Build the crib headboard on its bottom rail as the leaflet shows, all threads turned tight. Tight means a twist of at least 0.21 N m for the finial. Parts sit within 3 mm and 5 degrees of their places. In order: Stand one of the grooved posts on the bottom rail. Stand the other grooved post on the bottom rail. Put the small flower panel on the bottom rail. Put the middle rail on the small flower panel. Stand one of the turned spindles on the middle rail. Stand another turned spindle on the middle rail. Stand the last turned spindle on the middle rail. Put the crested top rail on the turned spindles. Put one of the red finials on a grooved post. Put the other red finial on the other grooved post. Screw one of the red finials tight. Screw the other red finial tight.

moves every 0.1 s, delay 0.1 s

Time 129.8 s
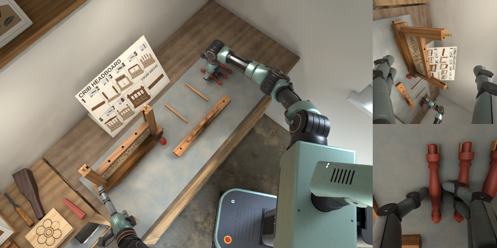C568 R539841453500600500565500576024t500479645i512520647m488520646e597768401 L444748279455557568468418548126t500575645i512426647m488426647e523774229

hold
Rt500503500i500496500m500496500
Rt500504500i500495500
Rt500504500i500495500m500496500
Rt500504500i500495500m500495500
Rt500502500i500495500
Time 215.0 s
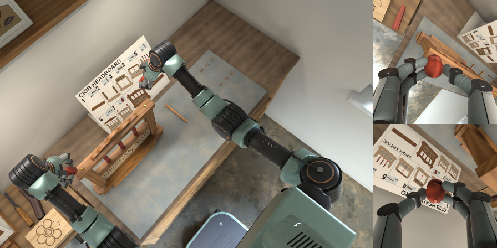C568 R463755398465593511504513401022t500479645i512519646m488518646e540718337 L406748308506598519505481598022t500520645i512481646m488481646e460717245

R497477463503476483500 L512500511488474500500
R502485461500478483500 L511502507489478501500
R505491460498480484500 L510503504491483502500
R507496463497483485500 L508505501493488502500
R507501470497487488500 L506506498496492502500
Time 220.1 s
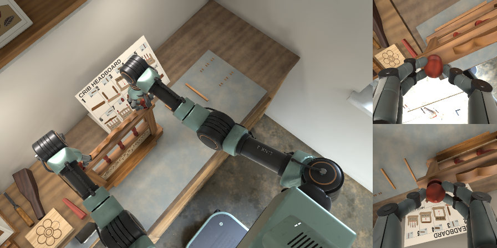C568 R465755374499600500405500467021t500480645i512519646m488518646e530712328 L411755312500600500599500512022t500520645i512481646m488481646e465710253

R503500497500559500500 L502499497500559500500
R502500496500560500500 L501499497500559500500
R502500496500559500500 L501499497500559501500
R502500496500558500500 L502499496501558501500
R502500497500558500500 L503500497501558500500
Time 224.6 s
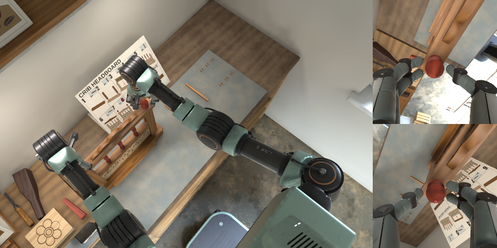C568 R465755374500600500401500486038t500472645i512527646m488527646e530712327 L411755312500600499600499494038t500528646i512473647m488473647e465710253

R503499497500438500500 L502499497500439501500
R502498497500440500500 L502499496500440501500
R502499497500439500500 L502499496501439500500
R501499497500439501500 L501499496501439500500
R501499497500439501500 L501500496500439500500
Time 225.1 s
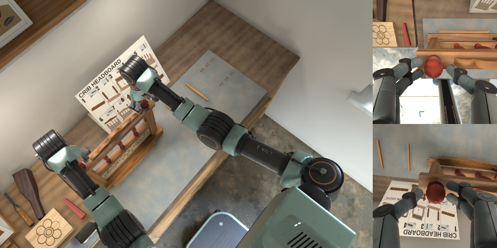C568 R465755374500600500466500406038t500472645i512527646m488527646e530712328 L411755312501600500553500585038t500528646i512473647m488473647e465710253

R502498497501438500500 L502499497500438500500
R502499497501444500500 L502499496500444500500
R502499496500455500500 L502499496500455500500
R502499497500470500500 L502499496500470500500
R502499497500486500500 L502499496500486500500
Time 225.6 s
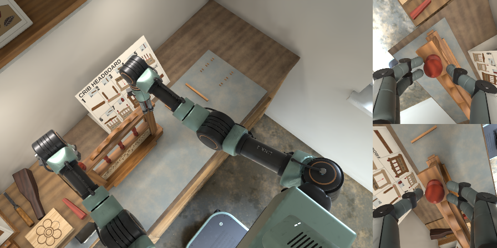C568 R465755374500600500550500413038t500472645i512527646m488527646e530712328 L411755312501600500469500595038t500528646i512473647m488473647e464710253

R502499497
hold
hold
hold
Rt500504500i500496500m500497500 L503500495t500496500i500505500m500505500
R502499497t500505500m500496500 Lt500495500i500506500
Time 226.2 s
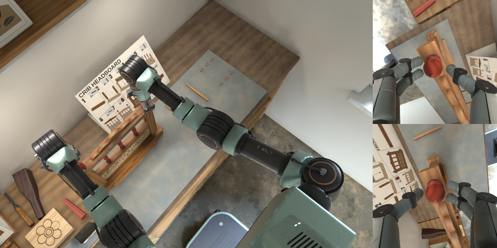C568 R465755374500600500553500415037t500473645i512526646m488527646e530711328 L411755312501600500466500594037t500527646i512473647m488474647e464710253

Ri500496500 Lt500495500m500506500
Rt500505500i500496500m500496500 L502500496t500495500i500506500m500506500
Rt500505500i500496500m500496500 Lt500495500i500506500m500506500
Rt500500501i500496500 Lt500495499i500504499m500504499
R502499497501501500500t500499500i500501500m500500501 L502501496500502500500t500486495i500511496m500510496
R502500497501505500500t500510496i500494498m500495498 L502501496500505500500t500477490i500517493m500517493
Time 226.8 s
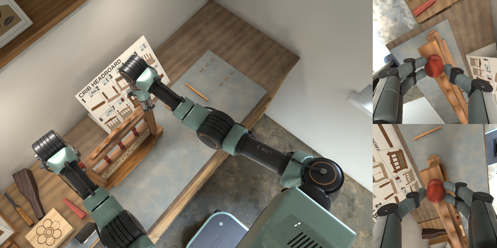C568 R465755374500600500552500415027t500477646i512521647m488522646e530711328 L411755312501600500466500594026t500522646i512479647m488479647e464710253

R502500497500516500500t500520492i500488496m500488496 L502501496500516500500t500476489i500519493m500518493
R503500497500529500500t500526488i500482493m500482493 L503500496501529500500t500475489i500519493m500519493
R503499497500543500500t500523490i500482494 L503499496501543500500t500476489
R503498496500552500500i500481493m500482493 L503499496500552500500i500519493
R502498496500558500500m500482494 L502499496500558500500
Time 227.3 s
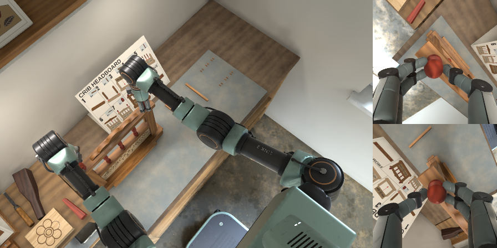C568 R465756374500600500508500400022t500481644i512520646m488521646e530711328 L411755312501600500513500599023t500520645i512480646m488480646e465710253

R502498496501559500500t500519492i500483495m500484495 L502499496501559500500
R503498496501558500500t500521491i500483494m500483494 L503499496501558500500
R503498496501557500500t500522490i500482494 L503500496500557500500
R503498496500558500500 L503499496500558500500
R502498496500557500500 L502499496501558500500
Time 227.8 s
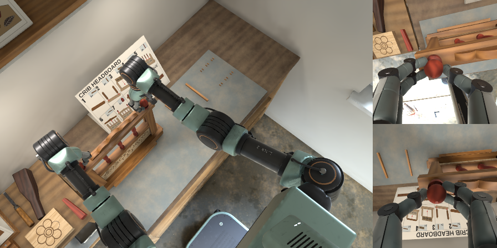C568 R465756374500600500418500443022t500481645i512520646m488520646e530712328 L411755312500600499592500539023t500520645i512480646m488480646e465711253

R502498497500557500500 L502500496501557500500
R502498496501559500500 L502499496500559500500
R502498496501558500500 L502499496500558500500
R502498496500559500500 L502500496500559500500
R502498496500559500500 L502500495500559500500
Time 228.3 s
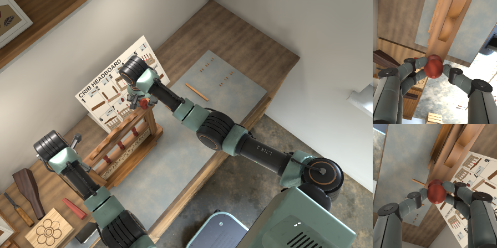C568 R465756374500600500409500541022t500481645i512520646m488520646e530712327 L411755312500600500581500441023t500520645i512480646m488480646e465712253

R503498497500558500500 L502499496500558500500
R503498497501559500500 L502499496500559500500
R502499497500559500500 L502499496500558500500
R502499496500559500500t500520492i500484495m500484495 L502500496500559500500
R502498496500559500500t500522490i500482493m500482493 L502500496500559500500
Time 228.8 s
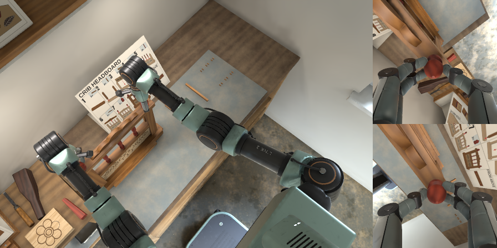C568 R465756374500600499488501599022t500481645i512520646m488520646e530712328 L411755311499600500492500400023t500520645i512480646m488480646e465713253

R502498497500559500500 L502499496500559500500
R502498497500557500500 L501499497500558500500
R502498497500559500500 L501499497500559500500
R502498497500559500500 L502499497500559500500
R503498497500558500500 L502499496500558500500
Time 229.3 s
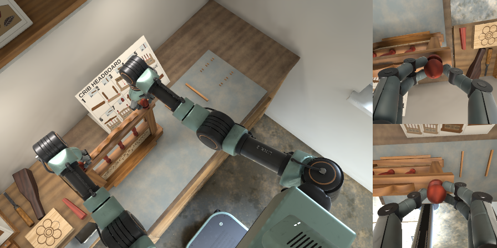C568 R464756374500600499579501561022t500481645i512520646m488520646e530712328 L410755312500600501410500457023t500520645i512480646m488480646e465712253

R503498497500556500500 L502499496500557501500
R503498497500550500500 L502499496500550501500
R502498497500537500500 L503499497500537500500
R502498497500522500500 L502499497500522500500
R503498496500508500500
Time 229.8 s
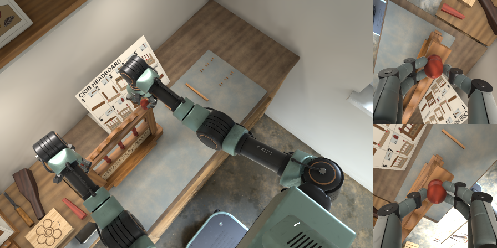C568 R464756374499600500598500482022t500481645i512520646m488520646e530711328 L411755312500600500407500538023t500520645i512480646m488480646e465711253

R503498496 L502499496
hold
Rt500517493i500486495m500487495 Lt500482493i500515495m500515495
R502498496501498500500t500506498i500495499m500495499 L502499496500499500500t500494498i500505499m500505499
R502498496501496500500t500499500i500501500m500501500 L502499496500497500500t500501500i500499500m500499500
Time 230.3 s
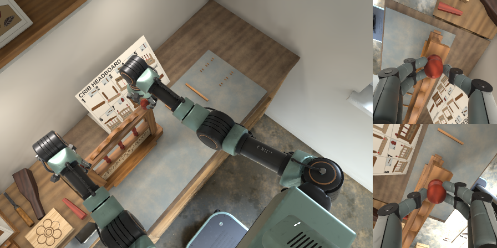C568 R465756374500600500598500479022t500481645i512520646m488520646e530712328 L410755312500600500408500540023t500520645i512480647m488480646e465711253

R502498496500491500500t500498500i500502500m500502500 L502499496501491501500t500502500i500498500m500498500
R503498497500484500500t500497500i500503500m500503500 L503499496501484501500t500503500i500497500m500497500
R503498497500472500500t500497500i500504500m500504500 L503499496500472500500t500503500i500496500m500496500
R503498496500460500500t500495500i500504500m500505500 L502498496500460500500t500505500i500495500m500495500
R503498496500450500500m500503500 L502498496500450500500
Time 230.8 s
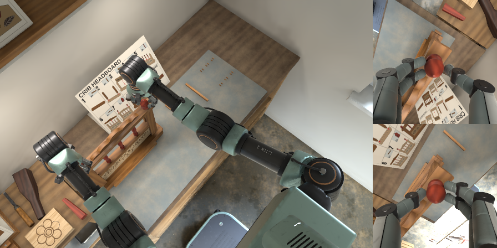C568 R465756374500600500599500511031t500476645i512524646m488524646e530711328 L411755312500600500400500510032t500525645i512476647m488476647e465712253

R502499496500444501500 L502499495500444500500t500502500
R502499496500440500500 L502499496500440500500
R503499497500438500500t500499500 L502500496500438500500
R503499497500439500500 L502499496500439500500
R503499497500439500500 L503499496500438500500
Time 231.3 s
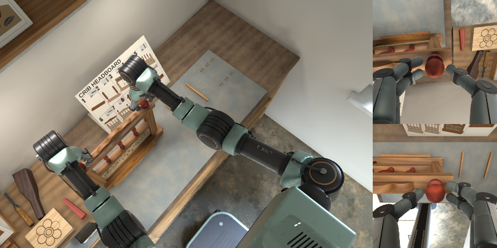C568 R465755374500600499542501591037t500472645i512526646m488527646e530711328 L411755311500600499440499420038t500528645i512473647m488473647e465711253

R503499496500440500500 L503499496500439500500
R503499496500439500500 L503499496500439500500
R503499496500439500500 L502499496500440500500
R503498497500440500500 L502499496500440500500
R503499497500440500500 L503500496500440501500
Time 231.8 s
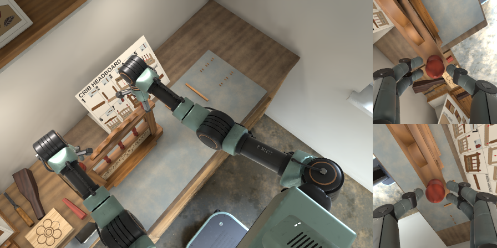C568 R465755374501600500440501580037t500472645i512526646m488527646e530711328 L411755311501600499543499410038t500528645i512473647m488473647e465710253

R503499497500440500500 L503499496500440501500
R503499497500439500500 L503499496501440500500
R502499497500438500500 L502498497501438500500
R502499497500439500500 L502500497500439500500
R502498497500440500500 L502499497500440500500
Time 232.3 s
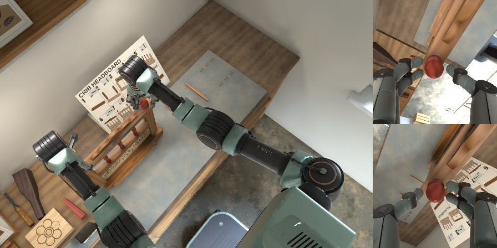C568 R465756374501600500401501485037t500472645i512526646m488527646e530711327 L411755312501600500600499495038t500528645i512473647m488473647e465711253

R502499497500440500500 L502499497500440500500
R502499497500439500500 L502499496500439500500
R502499497500439500500 L501499496500439501500
R502499497500439500500 L502500496500439501500
R502499497500438500500 L502499497500438500500
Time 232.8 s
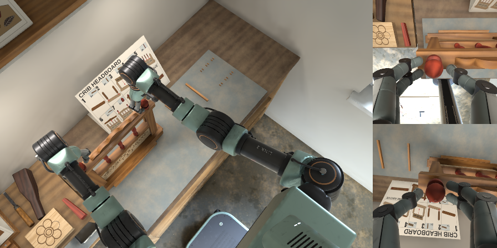C568 R465756374500600501466501406037t500472645i512526646m488527646e530712327 L411755312500600500553500585038t500528645i512473647m488473647e465712253

R502499497500440500500 L502499497500440500500
R502498497500449500500 L501499496500449500500
R502499496500462500500 L502500496501462500500
R502499496500478500500 L502499496501478500500
R502499496500492500500 L502499496500492500500
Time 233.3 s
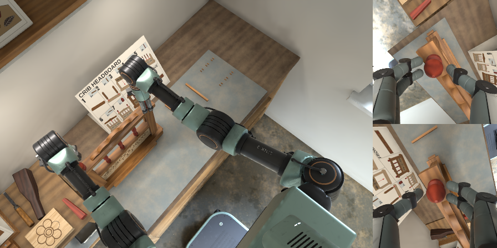C568 R465756374500600500550500414037t500472645i512526646m488527646e530711328 L411755312500600501468499595038t500528645i512473647m488473647e465712253

hold
hold
R503499497
hold
Rt500504500i500496500m500496500 Lt500495500i500506500m500505500
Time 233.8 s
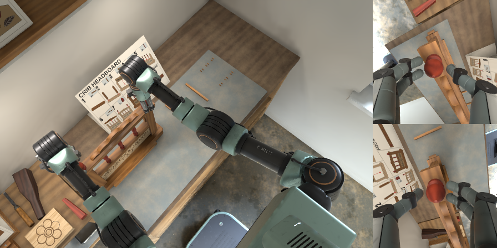C568 R465756374500600500553500415037t500472645i512526646m488527646e530711328 L411755312500600500466500594038t500528645i512473647m488473647e465711253

L501499497
R503499497t500504500i500496500 Li500506500m500505500
Rt500504500i500496500m500496500 Lt500495500i500506500m500505500
Rt500504500i500496500m500496500 L502500496t500495500i500503499m500505500
Rt500504500i500496500 Lt500498500i500501499m500506500
Rt500499500i500496500m500499500 L502500496500501500500t500492497i500508497m500507498
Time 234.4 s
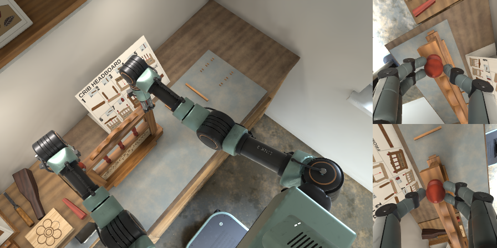C568 R465756374500600500553500415026t500478646i512520646m488521646e530712328 L410755312500600500466500594026t500522646i512478647m488479647e465710253

R502500497501503500500t500504499i500498500m500498500 L502501496500503500500t500483493i500516495m500513495
R502500497501511500500t500514495i500491497m500490497 L502501496500510500500t500482492m500514494
R502500497500522500500t500522491i500486494m500484494 L502500496500522500500t500484493m500512495
R502500497500535501500t500517494i500488496m500487496 L503500496500536500500t500483494m500513496
R503499497500548501500t500517494i500487496m500486496 L503500496501549500500t500484494
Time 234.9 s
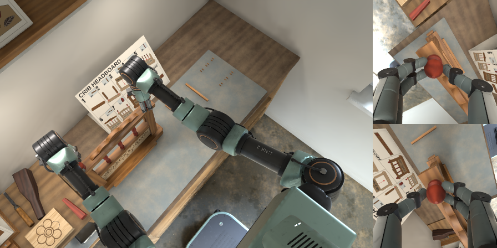C568 R465756374500600500526500403022t500480645i512519646m488520646e530712328 L410755312500600500495500600023t500520645i512480646m488481646e464710253

R503499497500555500500 L503500496501555500500
R503499497500558499500t500517493m500486495 L502500496500557500500
R502499497500558500500t500519492i500485494m500484494 L502500496500557500500t500482493i500515495m500514495
R502499496501558500500t500521491i500484494m500482494 L502500496500558500500
R502499496501559500500t500522490i500483493m500482493 L502500495501559500500
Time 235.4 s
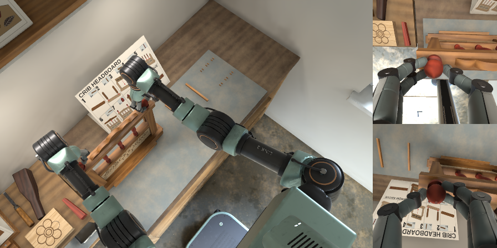C568 R465756374500600501432500427022t500480645i512519646m488520646e530712327 L411755312501600500582500558023t500520645i512480646m488481646e465710253

R502499496500558500500t500523490i500482493m500481493 L502500495501558500500t500480492i500517494m500516494
R502499497500558500500 L502500496500558500500t500479491i500518494
R503499497500558500500 L502500496500559500500t500477490i500520493m500518493
R503499497500558500500 L502499496500559500500
R502499497500558500500 L502500496500558500500
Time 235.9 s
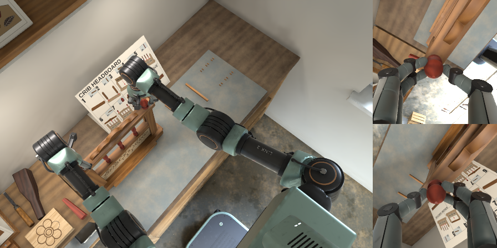C568 R465756374501600500402501520021t500480645i512518646m488520646e530712328 L411756311501600500592499460023t500520645i512480646m488481646e465711253

R502499497500559500500 L502500496500559500500
R502499497500559500500 L502499496500559500500
R502499497500559500500 L502500496500559500500
R502499497500559500500 L502500497500559500500
R502499496501559500500 L502500497500559500500
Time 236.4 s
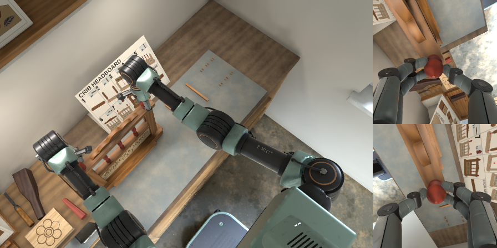C568 R465756374500600499468501595021t500480645i512518646m488520646e530711328 L411756311500600499512499401022t500520645i512480646m488481646e465710253

R502499496500558500500 L502500496500558500500
R502499497500558500500 L502500496500559500500
R502499497500559500500 L502499496500559500500
R502499497500557500500 L501499497500557500500
R502499497500559500500 L501499497500559500500
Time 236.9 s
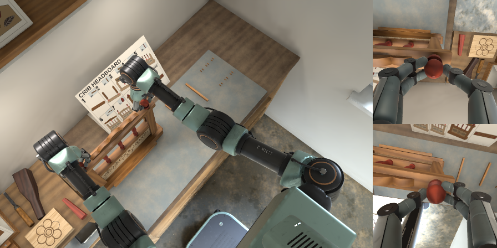C568 R465756374499600499565501576021t500480645i512518646m488520646e530712328 L410756311499600499421499439022t500520645i512481646m488481646e465711253

R502499497500558500500 L502499497501558500500
R502499497500558500500 L502500496500558500500
R502499497500553500500 L502499496500553500500
R503499497500544500500 L502499497500544500500
R503499497500530500500 L502499497500530500500
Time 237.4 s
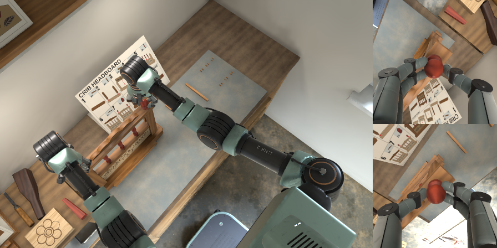C568 R465756374499600500600501491021t500480645i512518646m488520646e530712328 L410756312499600500404500529022t500520645i512480646m488481646e465711253

R502499497500514500500 L502499497500514500500
hold
hold
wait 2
R503498497501499500500t500517493i500487495m500485495 L503499496501499500500t500482493i500515495m500514495
R503498497501496500500t500506498i500495499m500495499 L503499496501496500500t500494498i500505499m500505499
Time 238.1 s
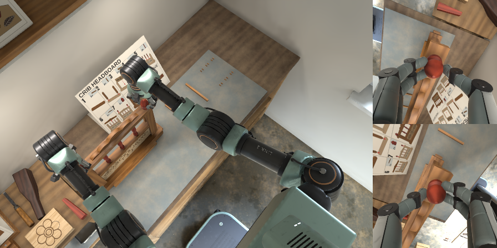C568 R465756374499600500598501479021t500480645i512518646m488520646e530712328 L410756312500600500409500541023t500520645i512480646m488481646e465711253

R502498496500491500500t500499500i500501500m500501500 L502499496500491500500t500501500i500499500m500499500
R502498496500484500500t500498500i500502500m500502500 L502499496500484500500t500502500i500498500m500498500
R502498497500472500500t500497500i500503500m500503500 L502499496500472500500t500503500i500497500m500497500
R502498497500460500500t500497500i500504500m500504500 L502499496500460500500t500504500i500496500m500496500
R502498497500449500500t500495500i500505500m500505500 L502498496500449500500t500505500i500494500m500495500
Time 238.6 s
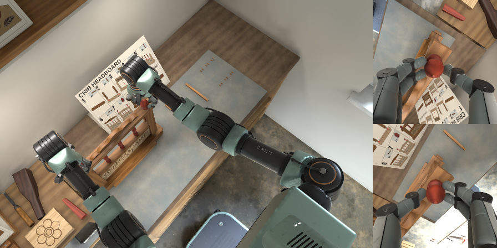C568 R465756374499600499599501510028t500476645i512521646m488522646e530712328 L410756312500600500401500511029t500524645i512477647m488478647e465711253

R503499496500442500500i500505500 L502499495500442500500
R503499496500440500500 L503499495500440500500i500498500m500497500
R503499496500440500500 L502499495500440500500
R503498496500440501500 L503499496500440500500
R503499496500439500500 L502499496500439500500
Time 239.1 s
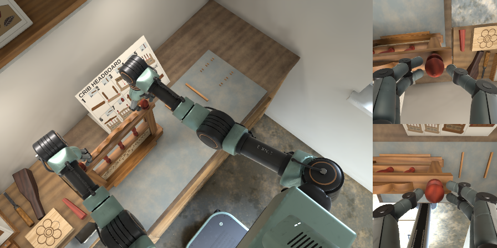C568 R465756374500600499543501590037t500472645i512527646m488527647e530711328 L410755312500600499439500421038t500528645i512473647m488473647e464710253

R503499497500439500500 L503499496500439500500
R502499497500438500500 L503499496500438501500
R503499497500440500500 L503500496500440501500
R503499496500439500500 L503500496501440500500
R503499496500439500500 L503499496501439500500
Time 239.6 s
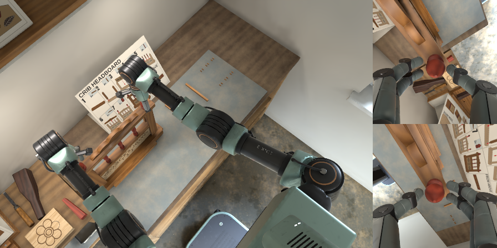C568 R465756374501600499440501580037t500472645i512527646m488527647e530711328 L411755312500600499542499409038t500528645i512473647m488473647e465711253

R503499497500440500500 L502499496500440500500
R503499497500439500500 L502499497500439500500
R503499498500439500500 L502499497500439500500
R502499497500439500500 L502499496500439500500
R502498497500440500500 L502499496500440500500
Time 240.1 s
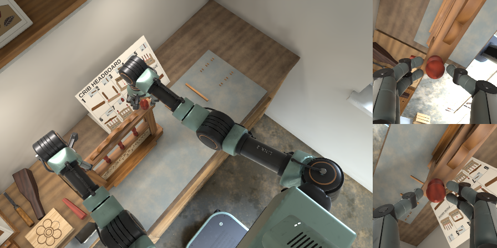C568 R465756374501600500401501486037t500472645i512527646m488527647e530711328 L411755312501600500600499494038t500528645i512473647m488473647e465710253

R502498497500438500500 L502499496500438501500
R502499497500439500500 L502499496500439501500
R502499497500438501500 L502499497501438500500
R502499497500440500500 L502500497501440500500
R502499497500439500500 L502499497500439500500
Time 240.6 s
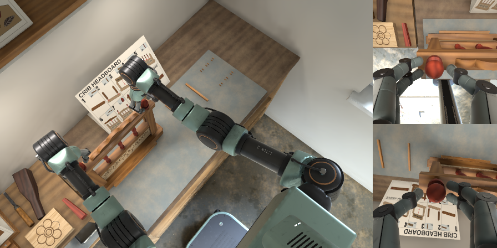C568 R465756374500600501467500406037t500472645i512527646m488527647e530712327 L411755312500600501552499585038t500528645i512473647m488473647e465711253

R502499496500441500500 L502499496500441500500
R502499496500449500500 L501498496500449500500
R502499497500462500500 L502500496500462500500
R502498497500478500500 L502498496500478500500
L503500496500492500500
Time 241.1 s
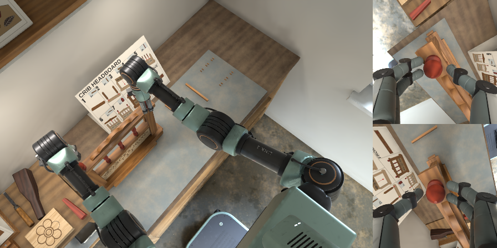C568 R465756374500600500550500414037t500472645i512527646m488527647e530712328 L410755312500600500468500595038t500528645i512473647m488473647e465711253

hold
hold
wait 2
R502500496t500505500i500495500m500495500 L502499495t500496501i500506500m500505500
R501500496
Rm500495500 Lt500495500m500505500
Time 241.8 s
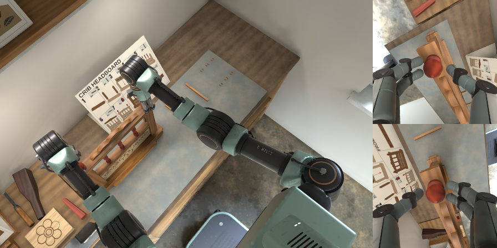C568 R465756374500600500552500415033t500474645i512525646m488525647e530712328 L410755312500600500466500594034t500526646i512475647m488475647e465711253

Rt500505500i500495500m500495500 Lt500494500i500506500m500505500
Rt500504500i500496500m500495500 L502500496t500494500i500506500m500505500
Rt500505500i500495500m500495500 Lt500499500i500503500m500502500
R503500497501501501500t500504499i500497499m500497499 L502500496500502500500t500491496i500507497m500507497
R503500497501505500500t500513495i500491497m500491497 L502501496500506500500t500482492i500514494m500514495
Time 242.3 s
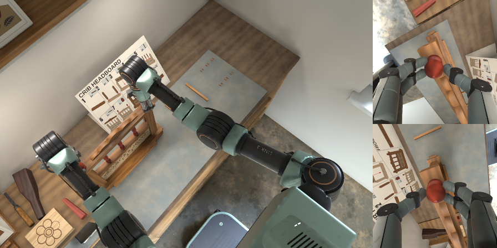C568 R465756374500600500552500415024t500478646i512520647m488520647e530712327 L410755312500600500466500594026t500522646i512480647m488479647e465711253

R502500497500516500500t500522490i500484493m500484493 L502500497500516500500t500475488i500519492m500519492
R502500497500529500500t500524489i500482493m500482493 L502499497500528500500t500476489m500518493
R503499497500543500500i500482493m500481493 L503499496501542500500
R503499496500552500500 L503499496501553500500
R503499496500557500500 L503499496501558500500
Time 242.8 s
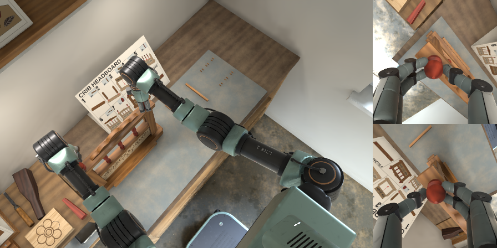C568 R465756374500600500507500400021t500480645i512519646m488519646e530712327 L411756312500600500513500599022t500520645i512481646m488481646e465712253

R503499497501558500500 L502499496500558500500
R502499497501558500500 L502499496500558500500
R502499496500559500500 L502499496501558500500
R502499496500559500500 L502499495501559500500
R503499496500558500500 L502499495500559500500
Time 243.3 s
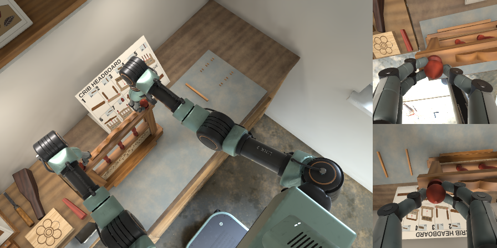C568 R465756374500600500418501442021t500480645i512519646m488518646e530712327 L411756312501600500592499540022t500520645i512481646m488481646e465712253

R502499496500559500500 L502499496500559500500
R502499496500558500500 L502499496500558500500
R502499496500558500500 L502499496501558500500
R502499496501559500500 L502499496500559500500
R502499496501558500500 L501499496500558500500
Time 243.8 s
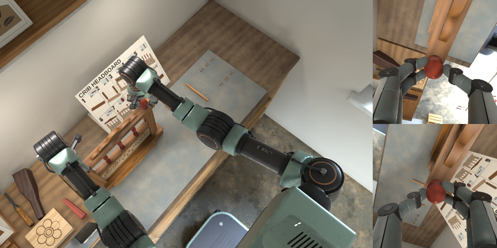C568 R465756374501600500408501540021t500480645i512519646m488518646e530711327 L411756311500600500581500442022t500520645i512481646m488481646e465712253

R502499497500559500500 L501499496500559500500
R502499497500559500500 L502499496500559500500
R502499497500559500500 L502499496500559500500
R502499496500558500500 L502499496500558500500
R503499496500558500500 L502499496500558500500
